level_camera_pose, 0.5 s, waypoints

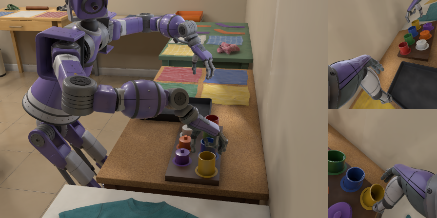R 130 628 971, 0 100 0, 100 0 -4, 73, tips 15 3 124, 24 91 125, 7 91 125, -10 40 66. L 164 559 1513, 0 100 0, -71 0 71, 72, tips 15 -3 124, 24 -90 126, 6 -90 126, -10 -40 66. Base. Camera 1541, -1 44 90, 100 2 0
R532657493500600500600500496073t500500500i500500500m500500500r500500500 L541640628500600500429500571072t500500500i500500500m500500500r500500500 B500500500

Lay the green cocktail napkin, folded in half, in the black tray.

R523644502501600500598499520096t500485499i500514499m500516500 Lt501500500
